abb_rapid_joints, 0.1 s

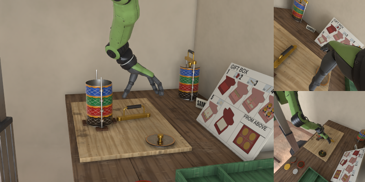R joints -51 62 104 -54 115, 217 -528 968, 0 -3 -100, 42 -91 3, 96, tips 13 -29 115, 22 114 121, 4 119 123, -14 118 118. Torso joints 942. Base. Camera -946 -544 1322, 96 3 -28, 4 -100 2
MoveAbsJ [-50.6,62.1,104.2,-54.4,114.7], vmax, fine, tool0;
g_MoveTo 96.0;
Set_thumb [13.4,-28.9,115.2];
Set_index [22.0,114.1,120.7];
Set_middle [4.2,119.5,123.1];
Set_ring [-14.2,118.2,117.6];
Set_torso [941.9];
Set_base [0.0,0.0,0.0];

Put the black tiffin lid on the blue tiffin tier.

MoveAbsJ [-50.3,59.0,96.9,-50.7,115.4], vmax, fine, tool0;
Set_thumb [12.8,-30.2,114.3];
Set_index [22.8,118.0,119.1];
Set_middle [3.5,119.1,123.6];
Set_ring [-14.4,117.8,117.7];
